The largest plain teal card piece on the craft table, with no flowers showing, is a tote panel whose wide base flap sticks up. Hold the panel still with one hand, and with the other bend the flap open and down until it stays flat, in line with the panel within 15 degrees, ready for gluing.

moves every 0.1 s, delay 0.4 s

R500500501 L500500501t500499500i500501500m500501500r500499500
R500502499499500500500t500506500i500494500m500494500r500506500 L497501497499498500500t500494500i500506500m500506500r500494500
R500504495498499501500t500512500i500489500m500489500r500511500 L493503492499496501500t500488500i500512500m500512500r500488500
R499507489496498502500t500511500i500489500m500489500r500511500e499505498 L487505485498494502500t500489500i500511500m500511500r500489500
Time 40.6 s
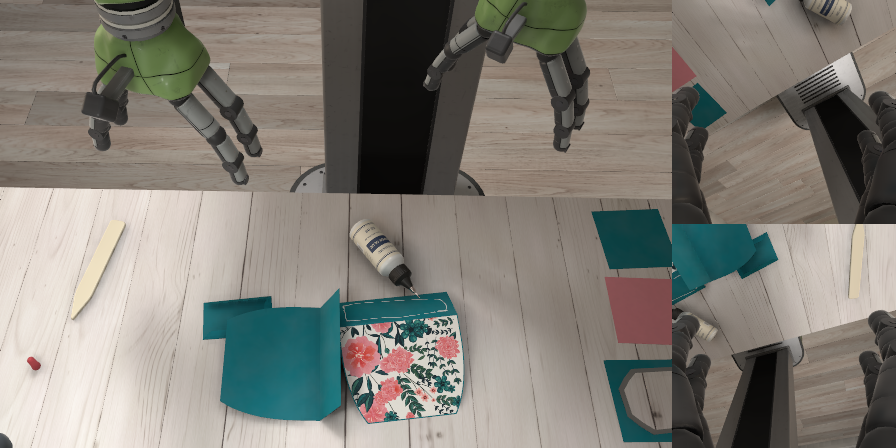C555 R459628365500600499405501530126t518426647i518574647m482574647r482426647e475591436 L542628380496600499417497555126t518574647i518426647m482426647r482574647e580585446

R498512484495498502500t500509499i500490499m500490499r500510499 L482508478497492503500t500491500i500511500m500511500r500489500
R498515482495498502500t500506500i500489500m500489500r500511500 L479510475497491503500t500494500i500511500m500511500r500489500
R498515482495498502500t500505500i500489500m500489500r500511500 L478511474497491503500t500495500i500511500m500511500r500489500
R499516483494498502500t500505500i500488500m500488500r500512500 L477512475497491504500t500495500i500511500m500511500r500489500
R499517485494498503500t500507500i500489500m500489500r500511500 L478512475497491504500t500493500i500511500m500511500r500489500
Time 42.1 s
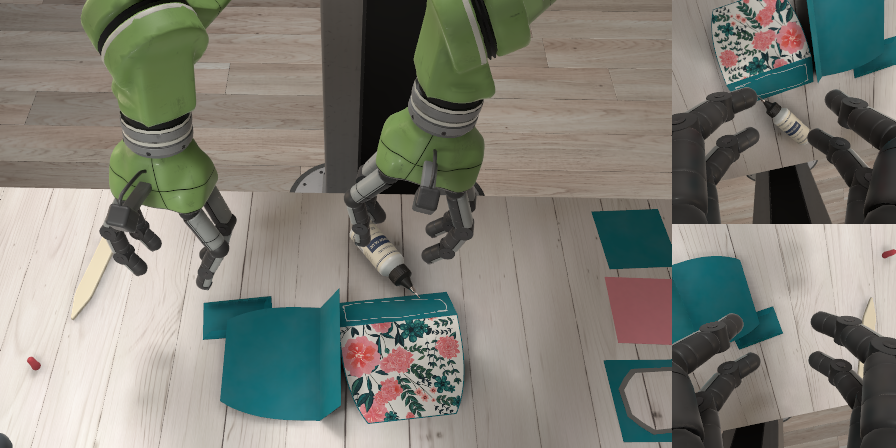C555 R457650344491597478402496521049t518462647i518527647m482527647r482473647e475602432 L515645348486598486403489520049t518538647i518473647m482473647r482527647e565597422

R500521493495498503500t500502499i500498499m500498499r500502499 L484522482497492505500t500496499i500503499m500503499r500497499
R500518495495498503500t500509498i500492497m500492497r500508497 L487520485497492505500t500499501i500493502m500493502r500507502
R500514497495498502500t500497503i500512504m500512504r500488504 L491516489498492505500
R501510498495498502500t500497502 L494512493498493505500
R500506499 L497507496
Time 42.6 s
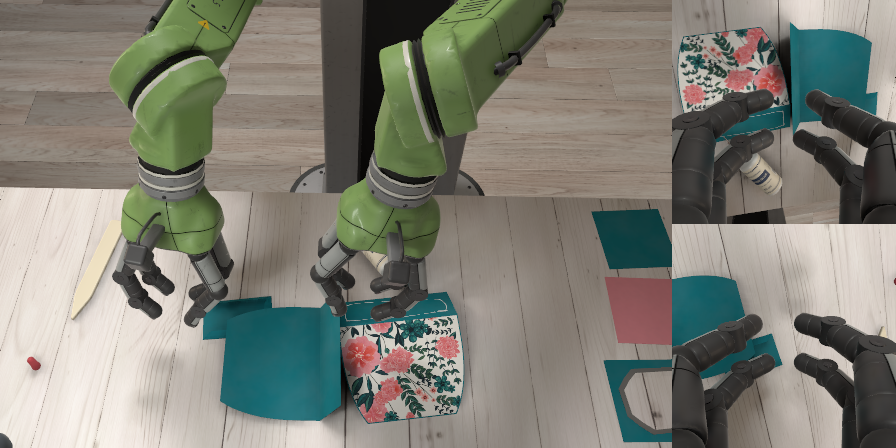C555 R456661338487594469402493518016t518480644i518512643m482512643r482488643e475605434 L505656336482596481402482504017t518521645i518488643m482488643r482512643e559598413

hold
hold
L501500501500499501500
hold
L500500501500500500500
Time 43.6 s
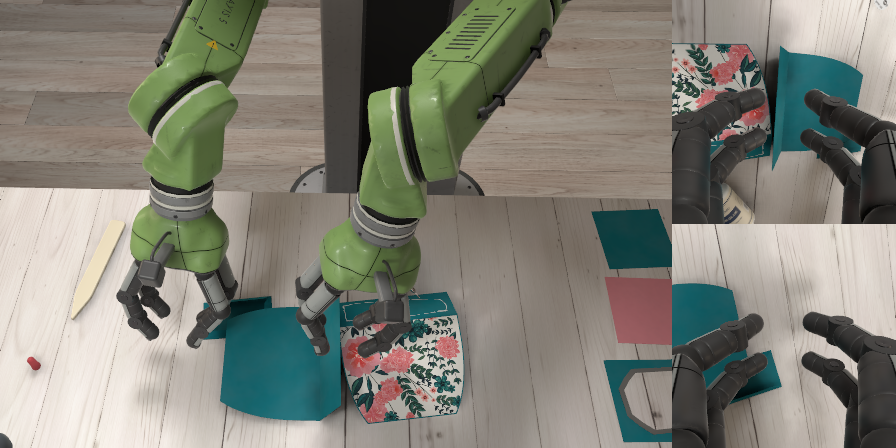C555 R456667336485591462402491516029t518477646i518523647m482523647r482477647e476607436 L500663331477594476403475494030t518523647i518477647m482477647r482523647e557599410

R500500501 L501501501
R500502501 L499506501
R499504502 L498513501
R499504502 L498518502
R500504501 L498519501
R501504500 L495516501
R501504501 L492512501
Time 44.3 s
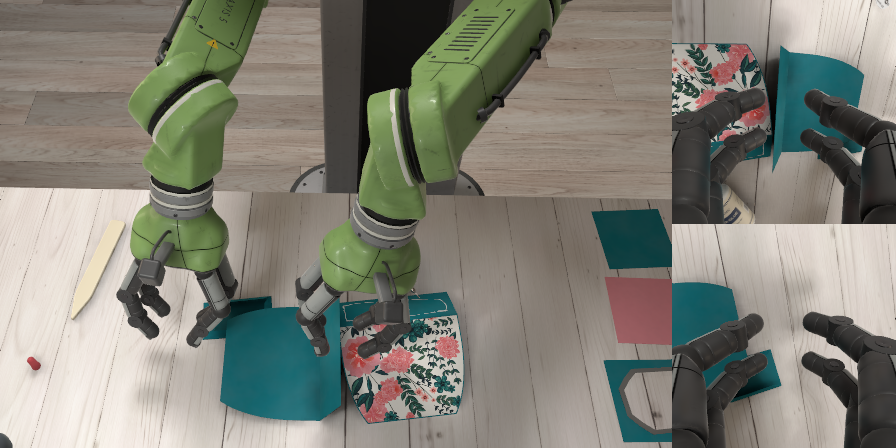C555 R456668336485591462402491516029t518477646i518523647m482523647r482477647e476607436 L500664331477594476403475494030t518523647i518477647m482477647r482523647e557599410

R501504501 L488505500499499500500
R500504501 L486501500499498500500
R500503501 L484499500500496500500
R501503501 L484500500500495500500
R501504501 L483499500500496500500
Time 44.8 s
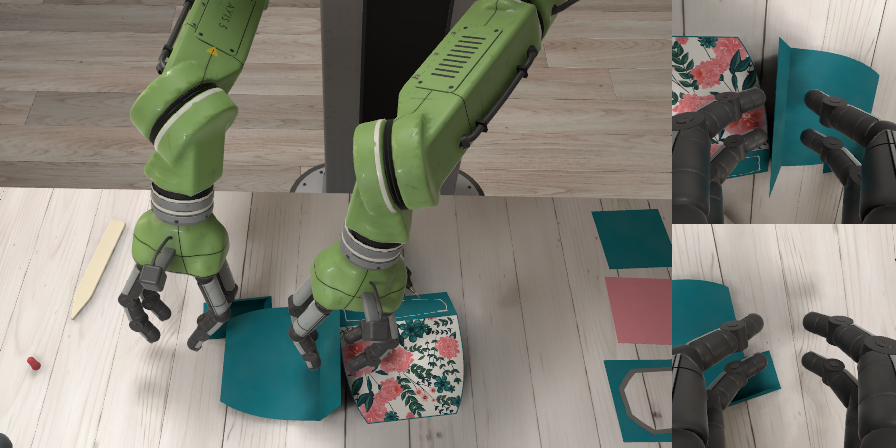C555 R455670336485592462402491516029t518477646i518523647m482523647r482477647e476607436 L497673331478595476403475494030t518523647i518477647m482477647r482523647e555600408

R501504501 L484499500500496501500
R501504501 L487498499500496501500
R501505501 L494498500
R501506501 L506494501499499500500
R501507501 L515489501
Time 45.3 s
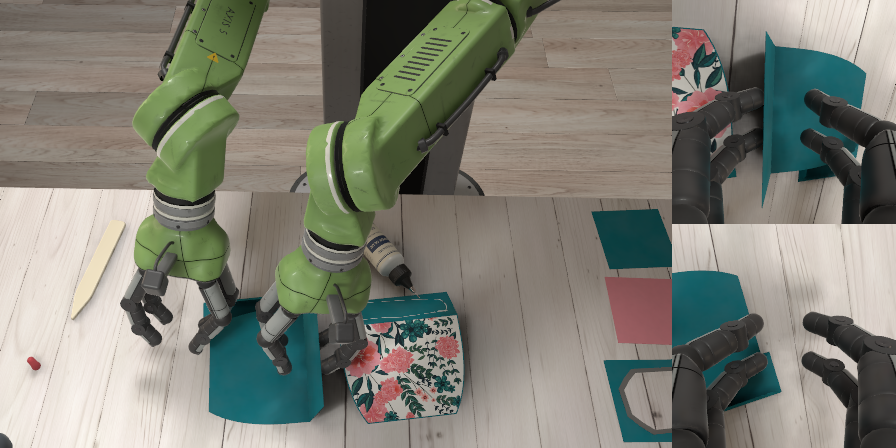C555 R455673336485591462402491516029t518477646i518523647m482523647r482477647e476607436 L489674330480595475404476487030t518523647i518477647m482477647r482523647e549597405

R501508501 L515484498
R501510501 L508482494500499499500
R500509501 L497486491499499498500
R500508500 L487491490
R500506501 L480497491
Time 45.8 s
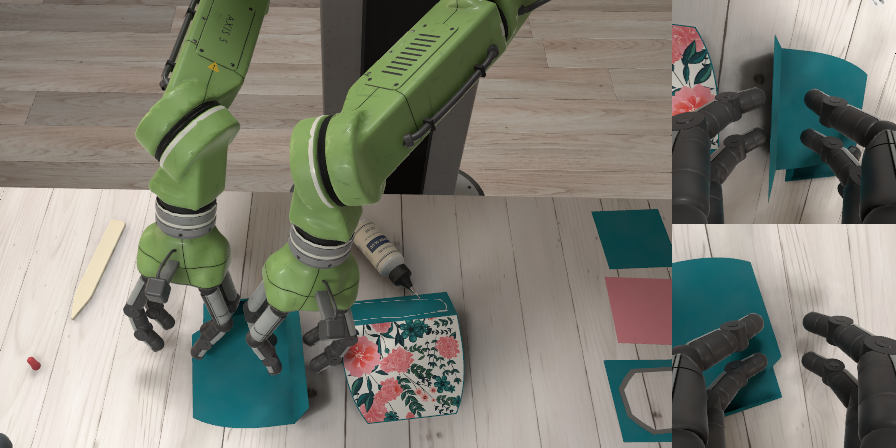C555 R455676336485591462402491516029t518477646i518523647m482523647r482477647e475607436 L488671330480594473404475484030t518523647i518477647m482477647r482523647e549597405

R500505502 L480500493
R500505502 L487501497499499500500
Rr500498502
Rr500497502 L500499501500500500500
L501499500
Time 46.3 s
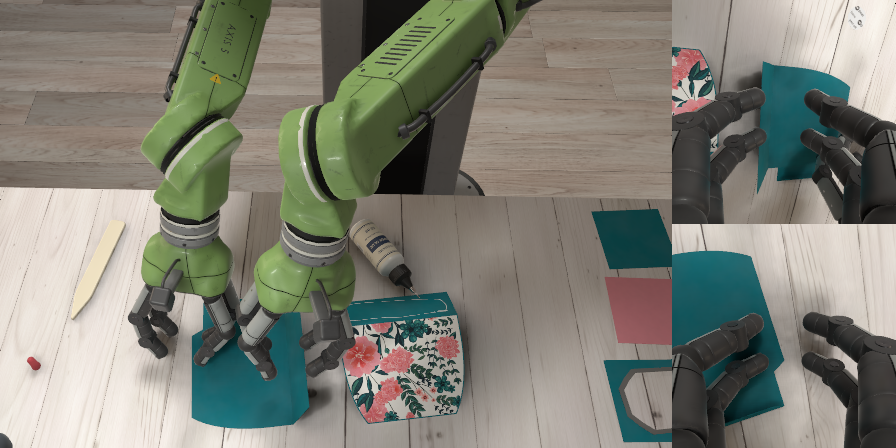C555 R455680336485591462402491516029t518477646i518523647m482523647r482479646e475608435 L485666325482594472404477483030t518523647i518477647m482477647r482523647e545593401

Rr500496503
L500501500
Rr500495503 L497507499
L497514499
Rr500494503 L502516499499500500500
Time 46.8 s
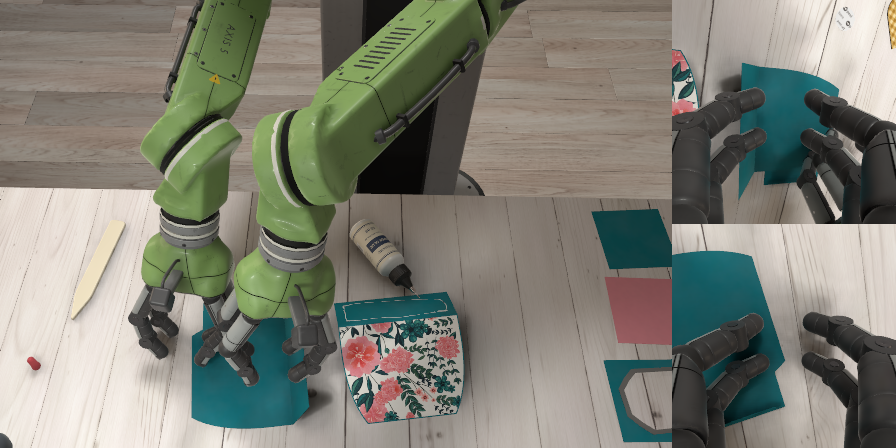C555 R456680336486591462402492516029t518477647i518523647m482523647r482479645e475608435 L482666324482594472404477483030t518523647i518477647m482477647r482523647e542592399

L508516499499499499500e501498499
Rr500493503 L513515500499499499500
L513513500
Rr500493503 L511512500499500499500
L507510499
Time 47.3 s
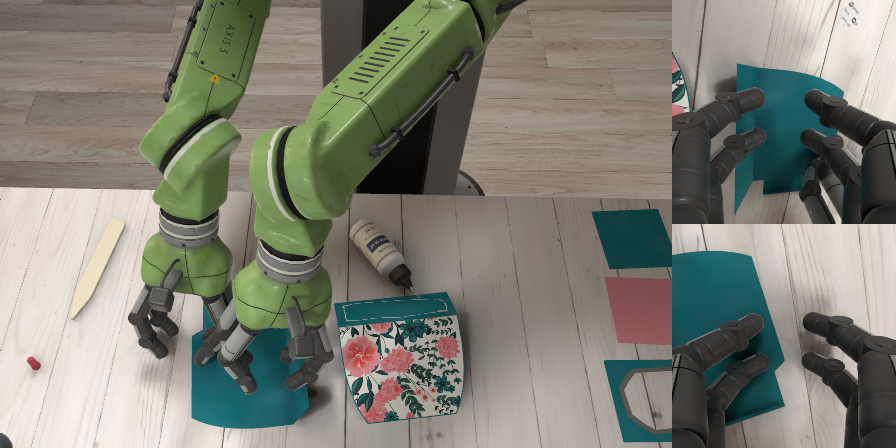C555 R455680336486591462402492516029t518477647i518523647m482523647r482479646e475608435 L481671324483594471404477483030t518523647i518477647m482477647r482523647e541591398

Rr500492504 L504509499499499500500
L502507499
Rr500491504 L501506500
L501505501
Rr500490503 L501504501
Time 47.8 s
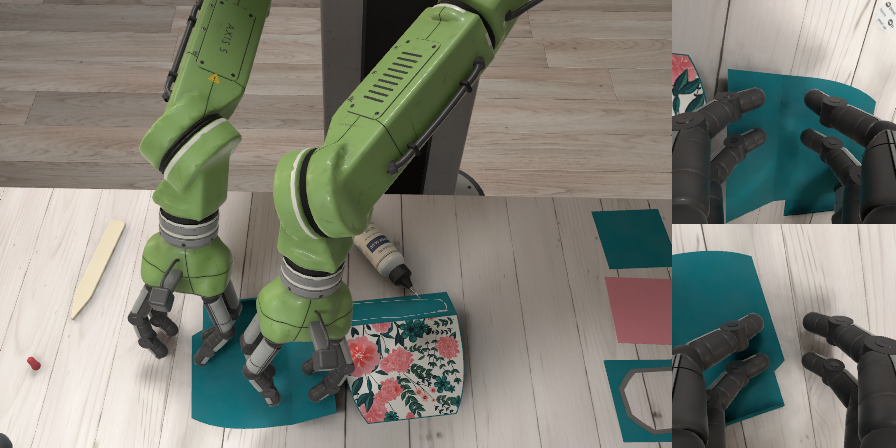C555 R455680336486591462402492516029t518477647i518523647m482523647r482479646e475607434 L487678323485594470404479482030t518523647i518477647m482477647r482523647e542591398

Lm500498501
Rr500489503
Lm500497502
R500505502 L500502501m500496502
R500501502r500488503 L500498501
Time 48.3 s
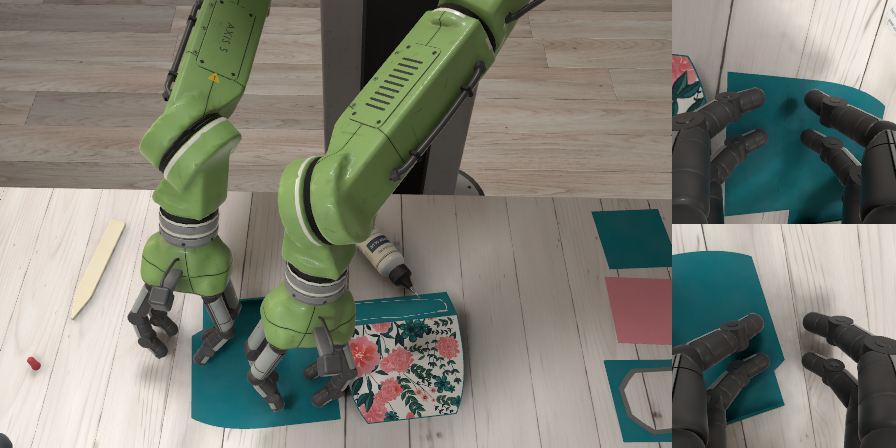C555 R455680336486591462402491516029t518477647i518523647m482523647r482479647e475607434 L487680323484594469404478482030t518523647i518477647m482479645r482523647e542591397

R501494502 L500491501m500495502
R501484502 L501481501
R500473503r500495500 L503472502m500499500
R497463509r500506498 L508464506m500502499
R492457515t500496500i500504500m500504500r500505497 L515458510t500503500i500497500m500499499r500503500
R487457521t500491500i500509500m500509500r500498498 L522457515t500509500i500491500m500493500r500509500
R483462527t500486500i500514500m500514500r500490499 L527462518t500514500i500486500m500487500r500514500
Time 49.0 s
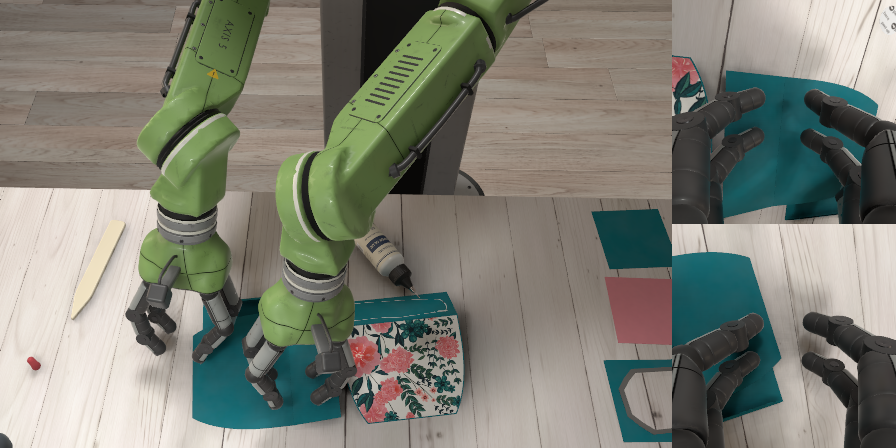C555 R455677336486592463402491516029t518477647i518523647m482523647r482469649e475607435 L487677323485594470404478482030t518523647i518477647m482475647r482523647e543592399

R480468531t500484500i500517500m500517500r500485500 L532468520t500516500i500483500m500483500r500517500
R478473533t500483500i500518500m500518500r500483500 L535474521t500517500i500482500m500482500r500518500
R479480531t500483500i500519500m500519500r500482500 L532481520t500517500i500481500m500482500r500519500
R483487526t500483500i500519500m500519500r500482500e509499512 L526487516t500517500i500481500m500482500r500519500
R491494515t500483500i500518500m500518500r500482500e505501506 L515494509t500517500i500482500m500482500r500518500
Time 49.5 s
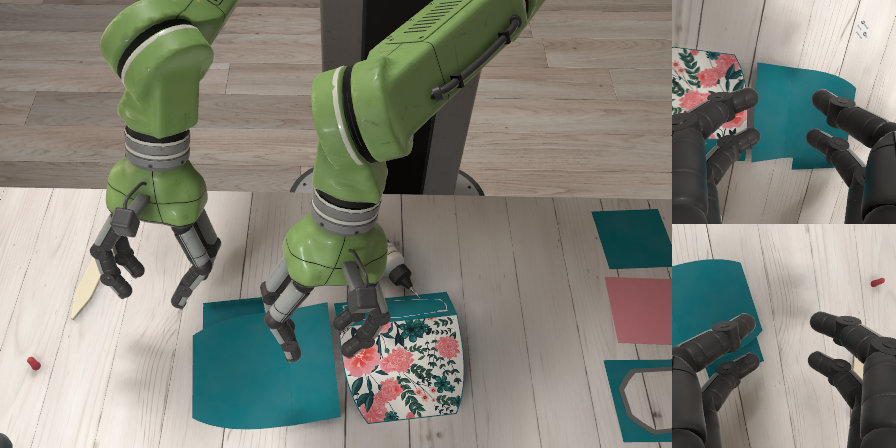C555 R450657345486591462402491516046t518468647i518531647m482531647r482468647e477604444 L496656328484594469404477482046t518532647i518470647m482470647r482530647e553597409

R497498505t500483500i500518500m500518500r500482500e501501501 Lt500516500i500482499m500482499r500518499
Rt500487500i500515499m500515499r500485499 L501500500t500512500i500485499m500485499r500515499
Rt500492500 Lt500507500
Rt500496500m500503500 Lt500506499
Lt500503499m500499500
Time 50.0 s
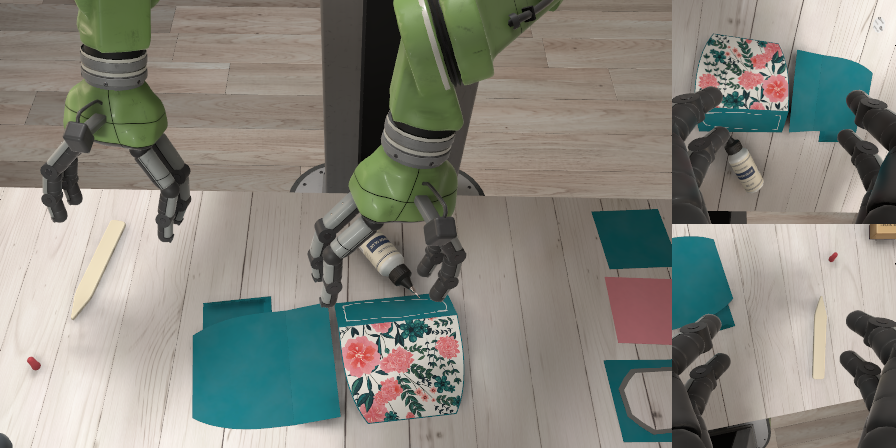C555 R441647358486591462402491516103t518440647i518559647m482559647r482441647e482603451 L510647337484594469404477482102t518559647i518441647m482441647r482559647e563599420

L501499503
L502499503
hold
L501500500
hold
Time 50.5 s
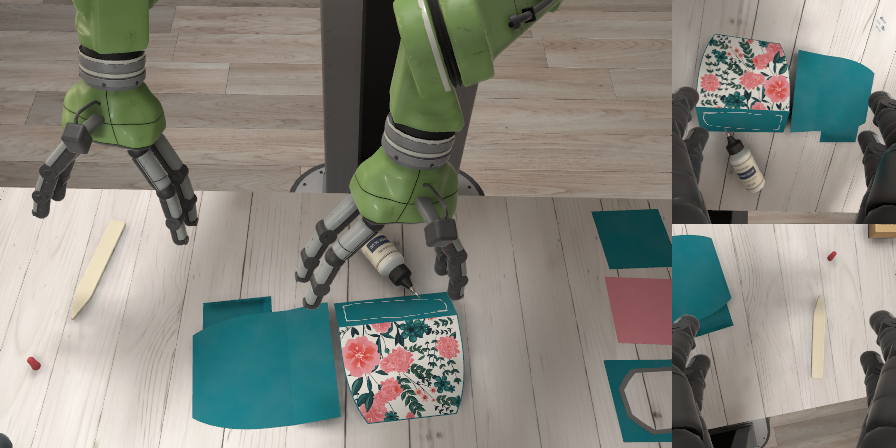C555 R440647358485591462402491516126t518426647i518575646m482574647r482426646e481603451 L510647337484594470404478482126t518574646i518426646m482426646r482574646e563599419

hold
hold
hold
hold
hold
